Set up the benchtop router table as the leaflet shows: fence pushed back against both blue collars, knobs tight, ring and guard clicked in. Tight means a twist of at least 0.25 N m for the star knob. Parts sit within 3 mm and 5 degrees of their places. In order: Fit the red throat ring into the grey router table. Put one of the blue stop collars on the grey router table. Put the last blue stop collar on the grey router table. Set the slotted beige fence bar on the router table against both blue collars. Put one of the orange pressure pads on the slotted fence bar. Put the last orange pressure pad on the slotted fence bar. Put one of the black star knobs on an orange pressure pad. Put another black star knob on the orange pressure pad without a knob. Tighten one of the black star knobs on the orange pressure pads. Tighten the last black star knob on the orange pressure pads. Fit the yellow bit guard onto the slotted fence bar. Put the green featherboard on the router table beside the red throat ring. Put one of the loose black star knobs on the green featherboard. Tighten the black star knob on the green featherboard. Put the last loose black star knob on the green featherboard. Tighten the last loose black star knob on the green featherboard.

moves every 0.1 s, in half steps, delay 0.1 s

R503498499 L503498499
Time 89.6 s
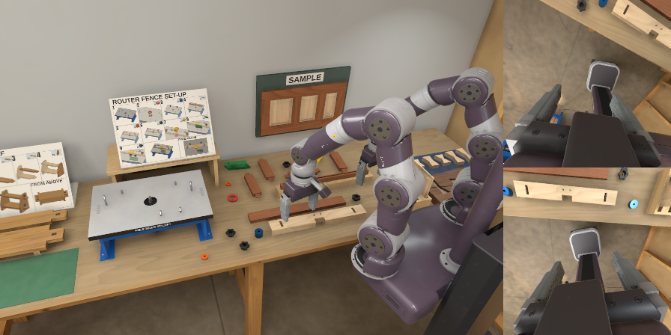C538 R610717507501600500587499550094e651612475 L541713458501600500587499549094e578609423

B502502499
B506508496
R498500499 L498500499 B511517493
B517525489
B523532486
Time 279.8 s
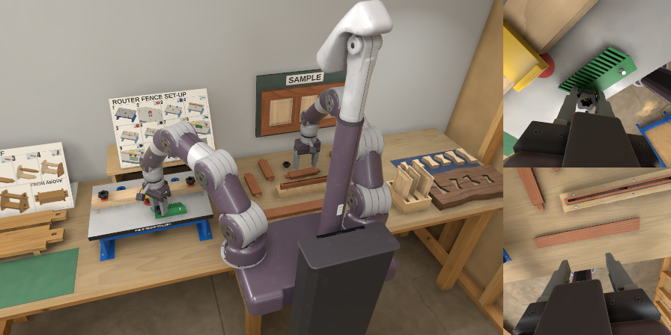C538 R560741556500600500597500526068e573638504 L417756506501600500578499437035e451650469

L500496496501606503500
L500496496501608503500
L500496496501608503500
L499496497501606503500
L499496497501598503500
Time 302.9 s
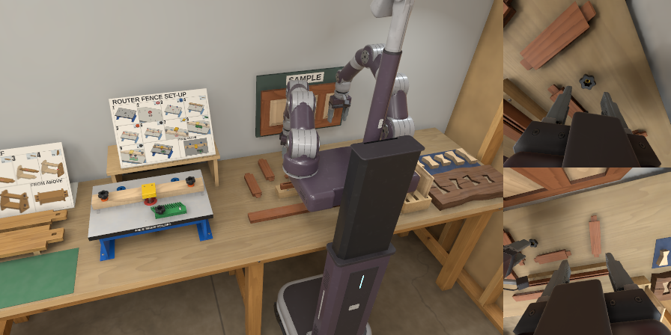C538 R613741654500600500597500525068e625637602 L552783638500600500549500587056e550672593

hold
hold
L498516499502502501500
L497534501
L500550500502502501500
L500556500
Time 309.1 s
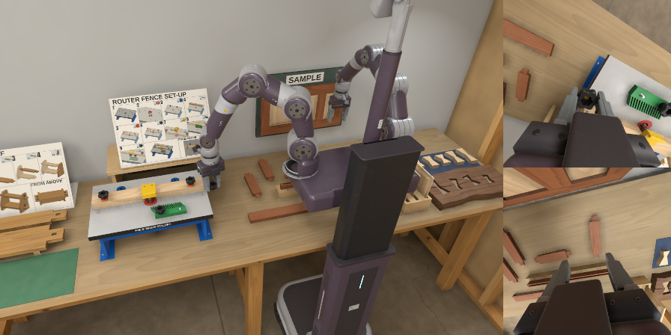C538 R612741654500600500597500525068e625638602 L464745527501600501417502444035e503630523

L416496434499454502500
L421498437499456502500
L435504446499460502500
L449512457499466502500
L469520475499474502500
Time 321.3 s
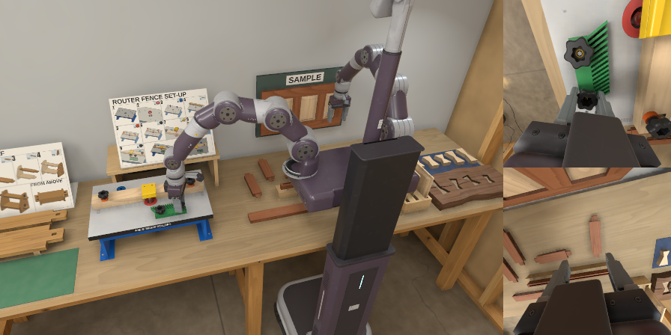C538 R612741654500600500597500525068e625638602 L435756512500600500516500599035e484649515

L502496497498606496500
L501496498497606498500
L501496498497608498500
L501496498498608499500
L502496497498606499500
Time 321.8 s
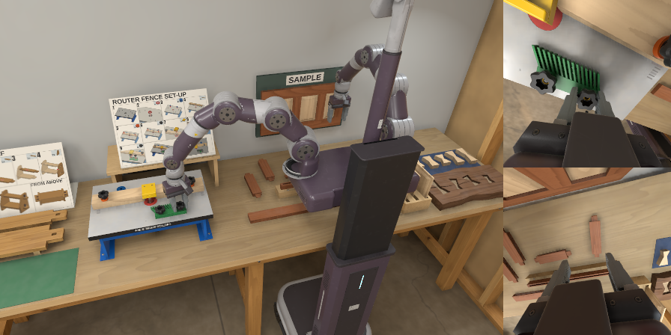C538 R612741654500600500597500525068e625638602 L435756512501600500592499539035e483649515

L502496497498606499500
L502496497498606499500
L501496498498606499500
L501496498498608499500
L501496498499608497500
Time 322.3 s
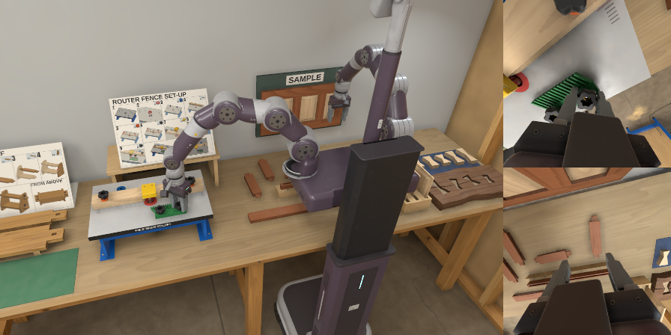C538 R612741654500600500597500525068e625638602 L435756512501600500583499443035e483649515

L502496497499598497500
L502496497498562499500
hold
hold
hold
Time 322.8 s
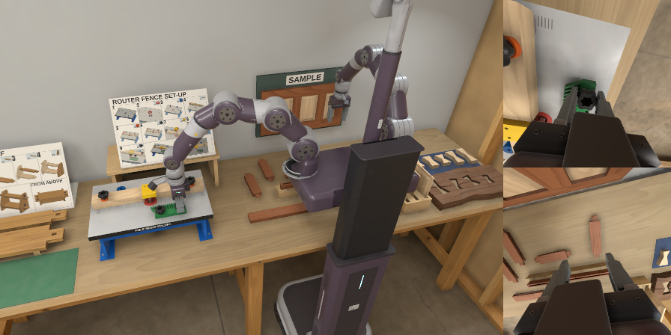C538 R612741654500600500597500525068e625638602 L435756512501600500528500404035e483649515

L501496498498500499515
hold
L504496498
hold
L506498499500474500500
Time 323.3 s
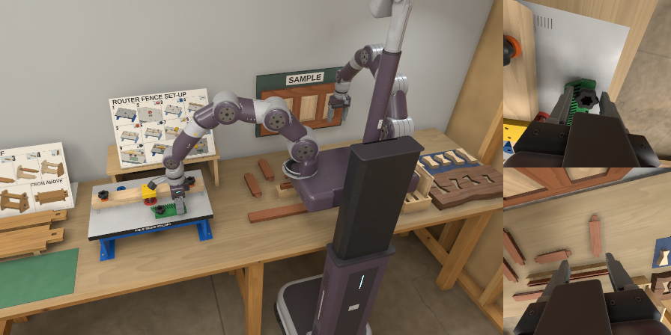C538 R612741654500600500597500525068e625638602 L435756511501600500528499404050e483649515

L503498499500432500500
L503498499499404502500
L503498499499394502500
L503498499499394502500
L502498497499394502500
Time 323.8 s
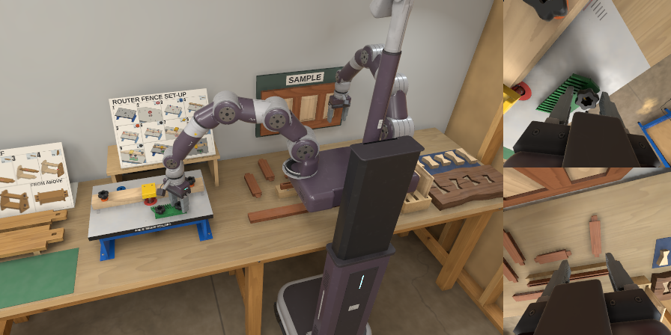C538 R612741654500600500597500525068e625638602 L435756512501600499585499448050e483649515

L502498497499394502500
L503498499500394500500
L503498499500394500500
L503498499499392502500
L503496499499394502500
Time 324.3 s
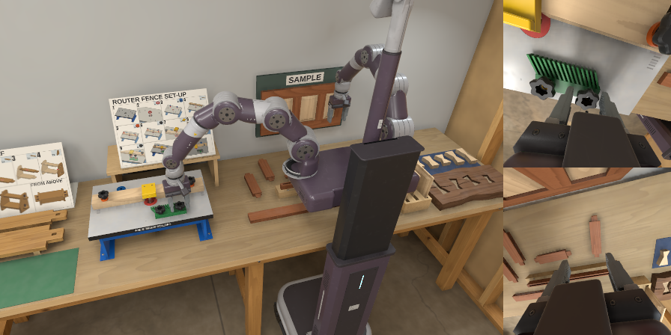C538 R612741654500600500597500525068e625638602 L435756511502600499590499544050e483649515

L503496499499394502500
L501498498499394502500
L501498498501394503500
L503498499501394503500
L504498498499394502500
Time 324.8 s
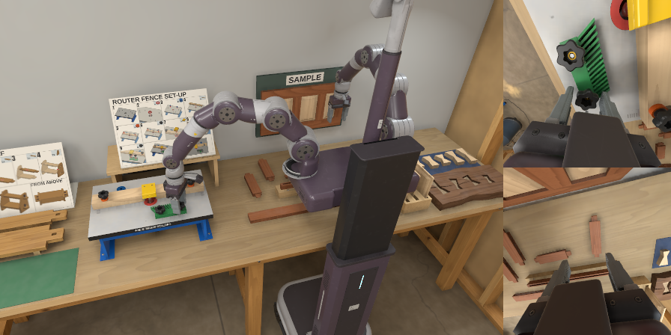C538 R612741654500600500597500525068e625638602 L435756512501600499511501599050e483649515

L504498498499394502500
L503496499501394503500
L503496499501394503500
L501498498500392500500
L501498498500394500500
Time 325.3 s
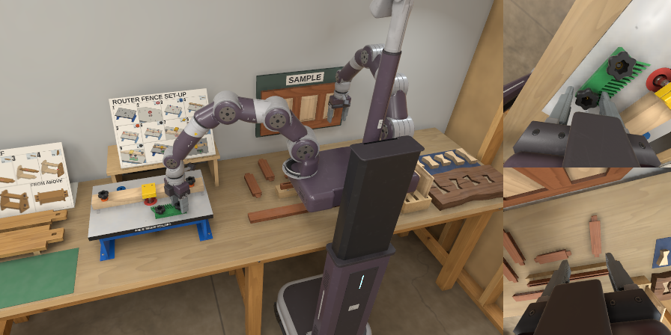C538 R612741654500600500597500525068e625638602 L435756511501600499422502562050e484649515

L503498499499394502500
L504498498499394502500
L504498498499394502500
L503498499499394502500
L503498499498394503500
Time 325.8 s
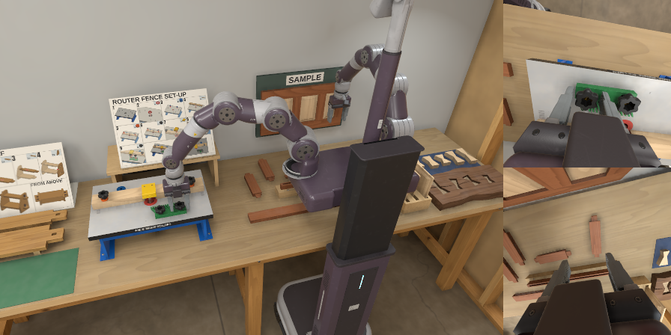C538 R612741654500600500597500525068e625638602 L435756511502600499405502467050e483649515

L501496498499418502500
L503496499501460503500
hold
L503498499500500500500
L501498498500502500476
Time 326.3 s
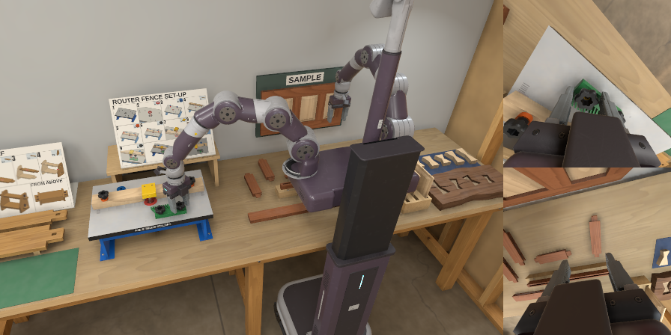C538 R612741654500600500597500525068e625638602 L435756512501600499431500427050e484649515

hold
L502498497500500500500
hold
L502498497500524500500
L502498497500566500500
L502498497501596498500
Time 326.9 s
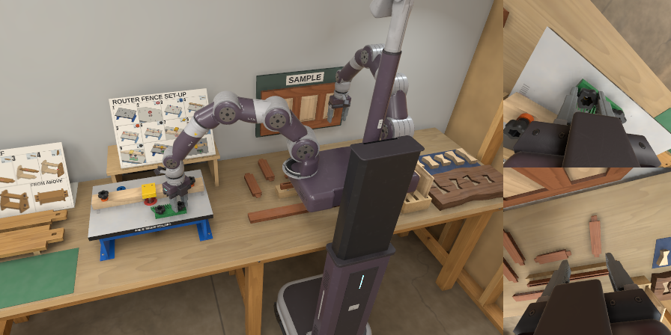C538 R612741654500600500597500525068e625638602 L435756512501600499426500433035e483649515

L502498497501606498500
L502498497501608498500
L502498497499608497500
L502498497500608496500
L502498497500608496500
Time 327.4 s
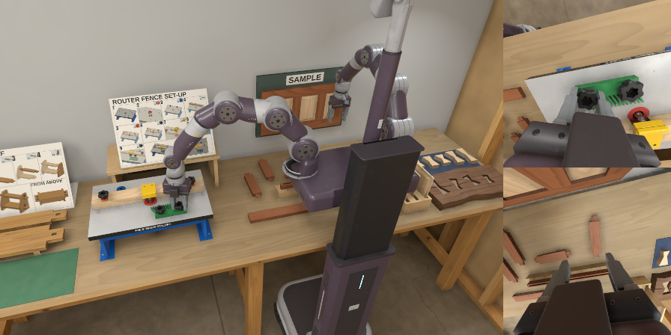C538 R612741654500600500597500525068e625638602 L435756512500600499402500521035e484649515

L502498497500608496500
L502498497499608494500
L502498497499608494500
L502498497498608496500
L502498497498608496500
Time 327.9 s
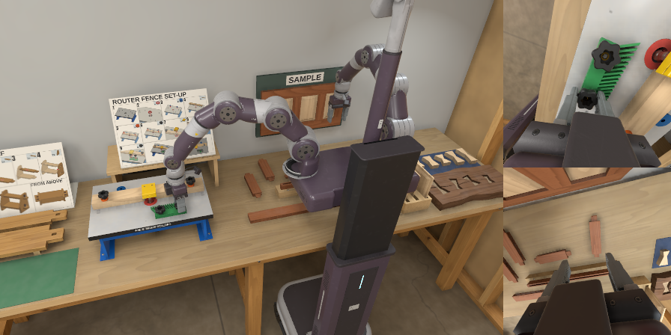C538 R612741654500600500597500525068e625638602 L435756512500600500466500594035e484649515

L502498497498608496500
L501498498498608496500
L501498498498608496500
L501496498497608498500
L501496498497608498500
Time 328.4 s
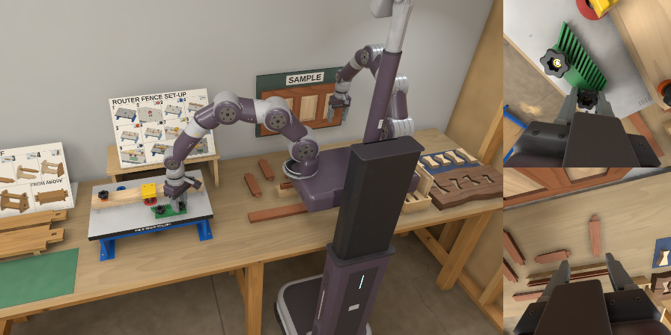C538 R612741654500600500597500526068e625638602 L435756512501600501561499579035e483649515

L501496498497608498500
L501496498498608499500
L501496498498608499500
L501496498498606499500
L501496498498606499500
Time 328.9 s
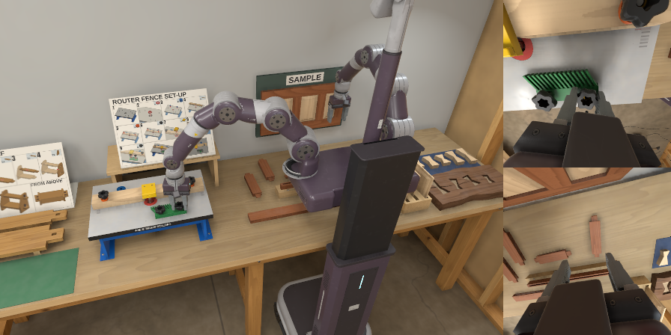C538 R612741654500600500597500525068e625638602 L435756511501600500599499490035e483649515

L503496499498606499500
L503496499498608499500
L503496499499608497500
L504496498498582499500
L504496498498540499500
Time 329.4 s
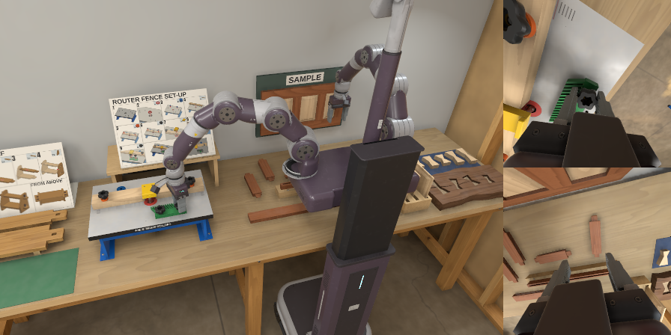C538 R612741654500600500597500525068e625638602 L435756512501600500545500410035e483649515

hold
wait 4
L504494498
hold
hold
L504494498498500499515
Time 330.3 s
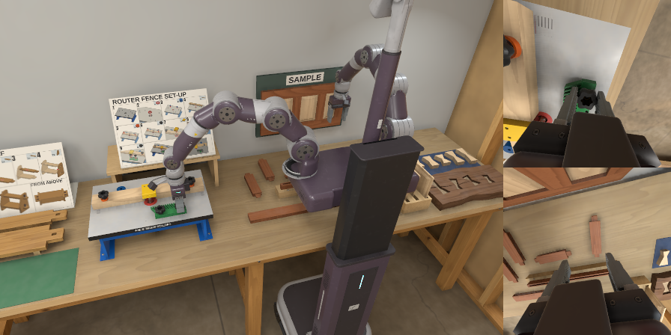C538 R612741654500600500597500525068e625638602 L435756512501600500528500404035e483649515

hold
L504496498
hold
L501500498498476499500
L501498498500432500500
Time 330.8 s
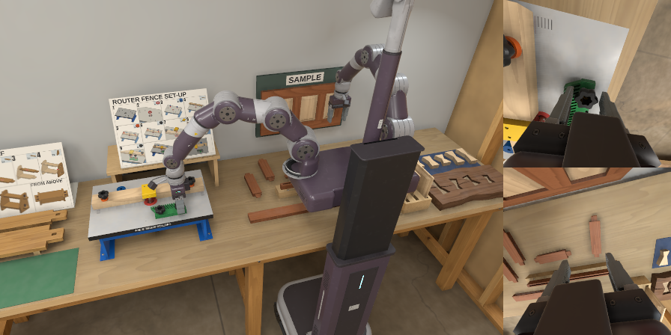C538 R612741654500600500597500525068e625638602 L435756511501600499530499405050e483649515

L503496499499404502500
L504496498499394502500
L504498498499392502500
L503498499499394502500
L503498499499394502500
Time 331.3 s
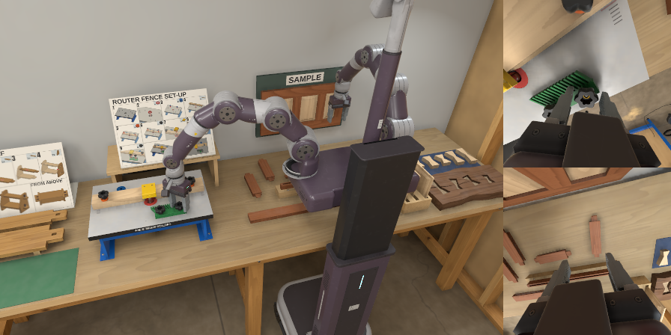C538 R612741654500600500597500525068e625638602 L435756511501600499594498466050e483649515

L501498498499394502500
L501498498499394502500
L503498499501394503500
L504498498501394503500
L504498498500394500500
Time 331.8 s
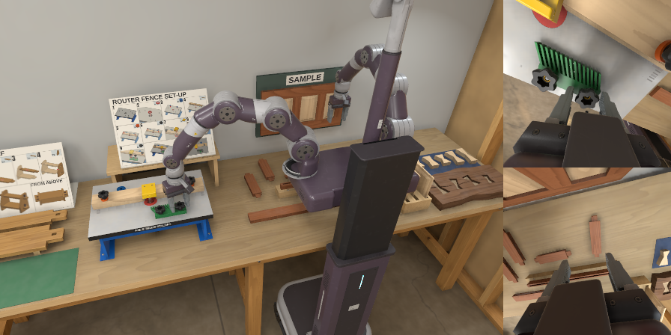C538 R612741654500600500597500525068e625638602 L435756511501600499579500561050e483649515

L503498499500394500500
L501498498499394502500
L501496498499394502500
L503496499501392503500
L503498499501392503500
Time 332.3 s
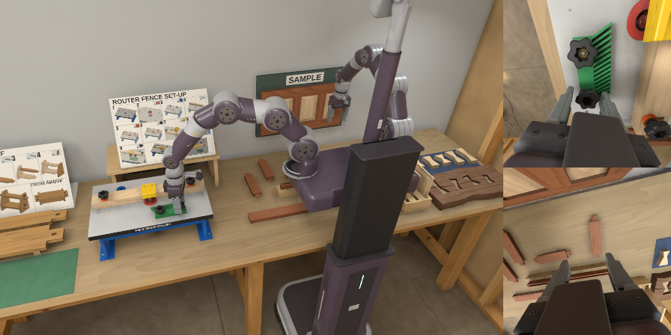C538 R612741654500600500597500525068e625638602 L435756511502600499491501600050e483649515

L504498498499394502500
L503498499499394502500
L503498499499394502500
L501498498501394503500
L501496498501394503500
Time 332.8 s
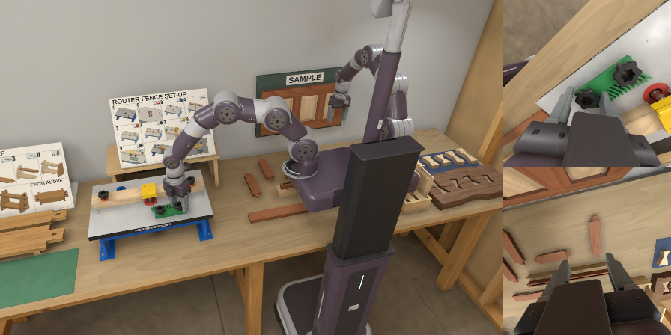C538 R612741654500600500597500525068e625638602 L435756511502600499411502545050e483649515

L503496499499394502500
L504498498499394502500
L503498499501394503500
L503498499501394503500
L502498497499418502500
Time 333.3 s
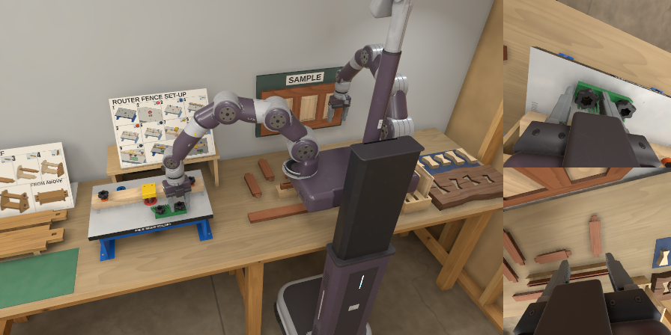C538 R612741654500600500597500525068e625638602 L435756511501600499414501449050e484649515

L502498497500460500500
hold
hold
L503498499500502500476
hold
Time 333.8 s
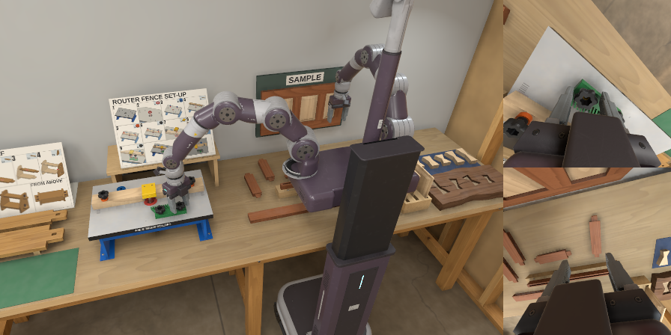C538 R612741654500600500597500525068e625638602 L435756511502600500431501427050e483649515

hold
hold
L501496498499524502500
L501496498500566500500
L501496498500596500500
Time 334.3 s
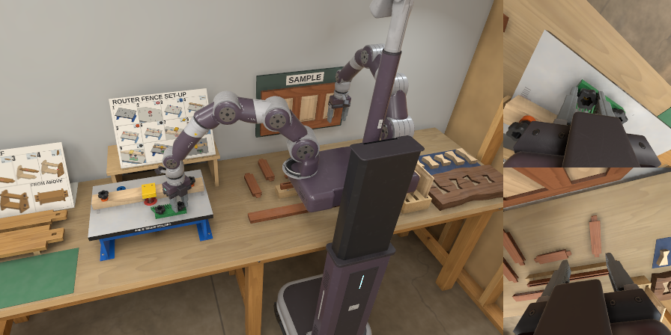C538 R612741654500600500597500525068e625638602 L435756511502600499422501438035e483649515

L501496498500606500500
L501496498501606498500
L503496499501606498500
L504496498501608498500
L504496498500608496500
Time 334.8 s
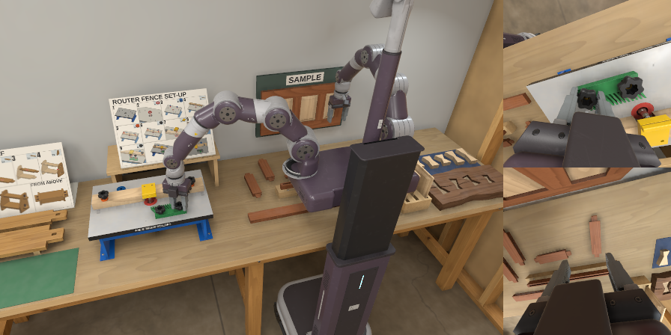C538 R612741654500600500597500525068e625638602 L435756511500600499405501531035e484649515

L504496498500606496500
L504496498500606496500
L504496498500606496500
L504496498499606494500
L504496498499608494500
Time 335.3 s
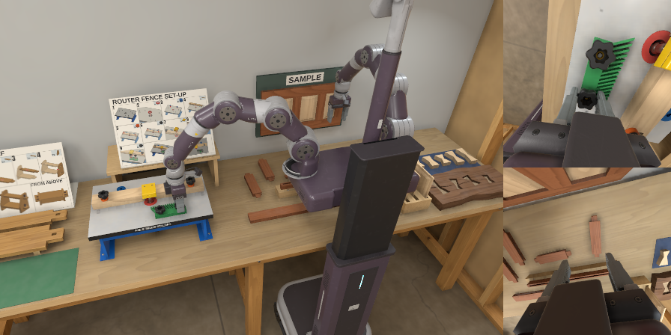C538 R612741654500600500597500525068e625638602 L435756511500600500476500597035e484649515

L505496496498608496500
L505496496498606496500
L505496496498606496500
L505496496498606496500
L505496496498606496500
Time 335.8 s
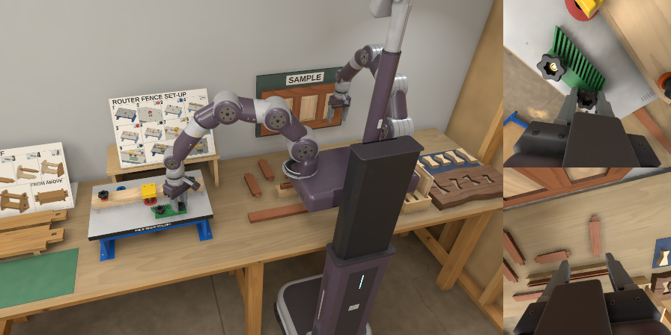C538 R612741654500600500597500525068e625638602 L435756512500600501569499572035e484649515

L503496495497608498500
L503496495497608498500
L503496495497606498500
L503496495497606498500
L503494495497606498500
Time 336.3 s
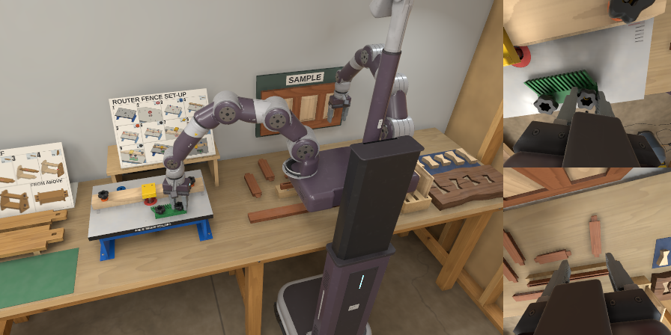C538 R612741654500600500597500525068e625638602 L435756512501600501598499480035e483649515

L503494495497608498500
L502494494497608498500
L502494494497606498500
L500494496497582498500
L500494496497540498500
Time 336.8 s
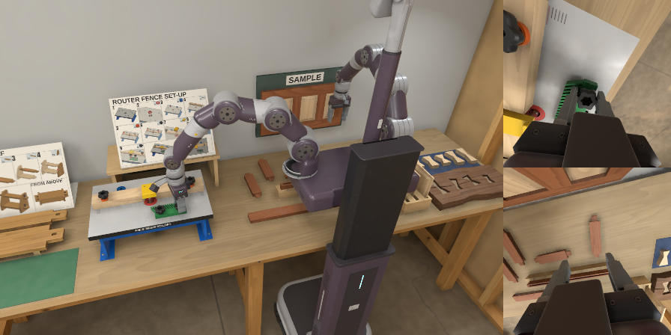C538 R612741654500600500597500525068e625638602 L436756512501600500538500407035e483649515

hold
hold
L500494496498500499515
hold
hold
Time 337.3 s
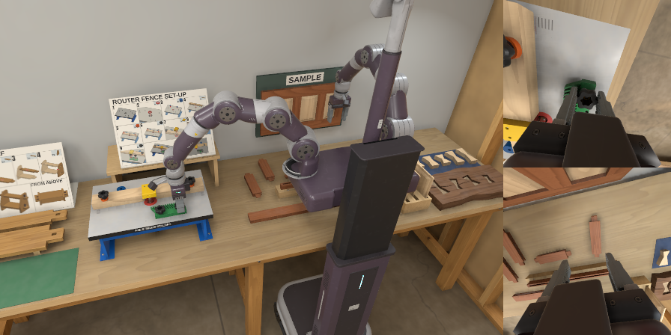C538 R612741654500600500597500526068e625638602 L435756511501600500528500404050e483649515

hold
L504498500498492499500
L504498500497454501500
L504498498499416502500
L504498498499398502500
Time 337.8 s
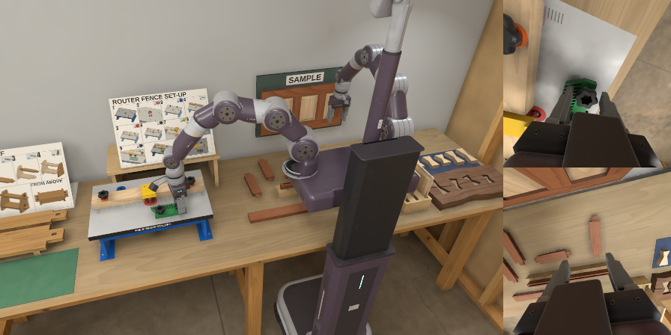C538 R612741654500600500597500525068e625638602 L435756511501600499550498413050e483649515

L501498498499394502500
L501498498499392502500
L503498499501394503500
L503498499501394503500
L504498498500394500500
